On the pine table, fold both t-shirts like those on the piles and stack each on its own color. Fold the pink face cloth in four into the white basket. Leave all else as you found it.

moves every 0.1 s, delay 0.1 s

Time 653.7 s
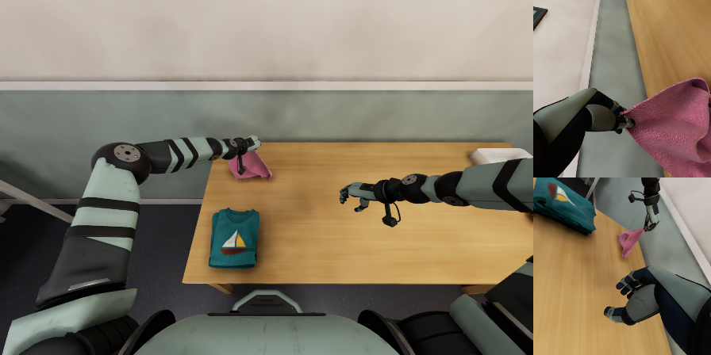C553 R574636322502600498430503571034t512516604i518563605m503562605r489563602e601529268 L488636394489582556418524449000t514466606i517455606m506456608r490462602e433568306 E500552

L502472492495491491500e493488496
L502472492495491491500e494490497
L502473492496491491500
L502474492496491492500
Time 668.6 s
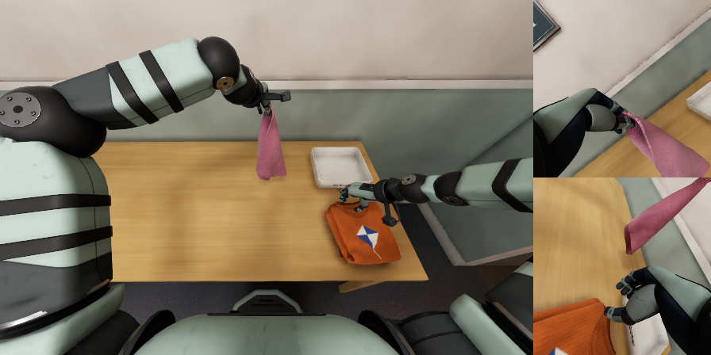C553 R573637323502600498430503571034t512516604i518563605m503562605r489563602e602529268 L504579372526593525500525403000t514466606i517455606m507454608r490462602e438539297 E500552

B500475500
B500479500
B500482500
B500487500
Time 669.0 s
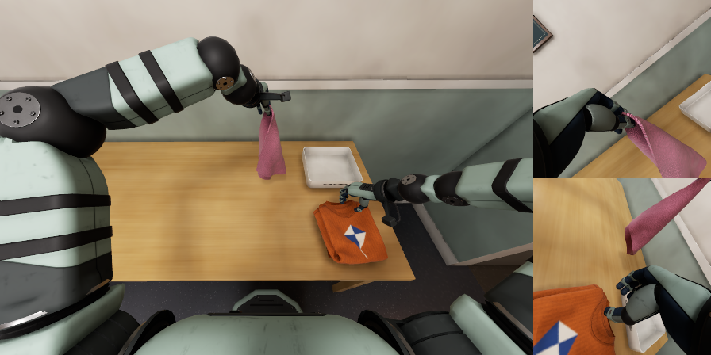C553 R573637323502600498430503571034t512516604i518563605m503562605r489563602e601529269 L504579372526593525500525403000t514466606i517455606m507454608r490462602e437539297 E500552

B500491500
B500495500
hold
hold
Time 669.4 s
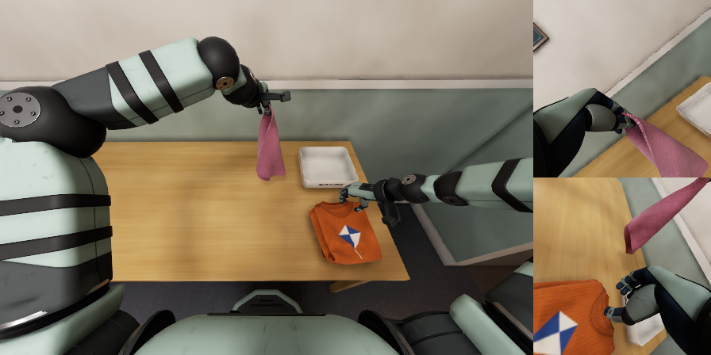C553 R573637323502600498430503571034t512516604i518563605m503562605r489563602e600529269 L504579372526593525500525403000t514466606i517455606m507454608r490462602e436539297 E500552

hold
hold
hold
hold
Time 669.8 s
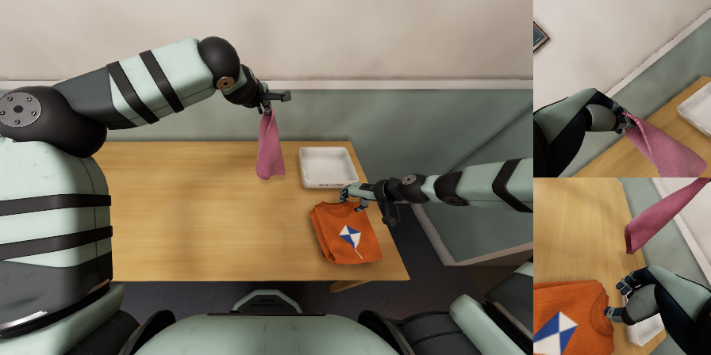C553 R574637323503600498430504571034t512516604i518563605m503562605r489563602e601529269 L504579372526593525500525403000t514466606i517455606m507454608r490462602e437539297 E500552

hold
hold
hold
hold
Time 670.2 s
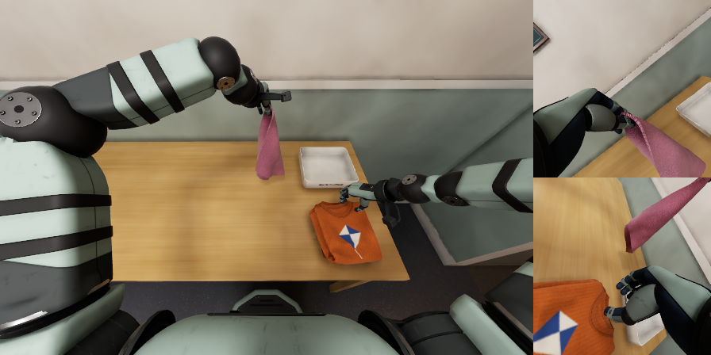C553 R574637323502600498430503571034t512516604i518563605m503562605r489563602e601529269 L504579372526593525500525403000t514466606i517455606m507454608r490462602e437539297 E500552

hold
hold
hold
hold
